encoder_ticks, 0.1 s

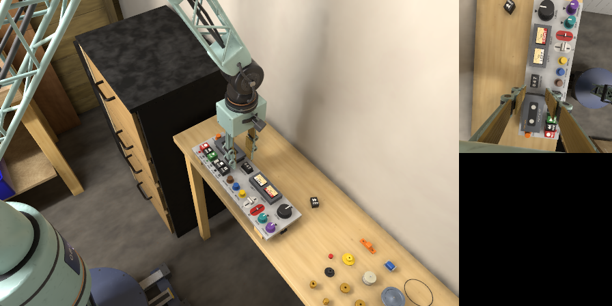R joints 5 38 114 0 28 -96, 725 -58 78, 0 0 -100, -100 -2 0, 55. Torso joints 164. Base. Camera 331 -625 947, 33 54 -78, 84 -55 -2
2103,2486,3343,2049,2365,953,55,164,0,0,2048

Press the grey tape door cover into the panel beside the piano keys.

2103,2492,3345,2050,2354,952,46,164,0,0,2048
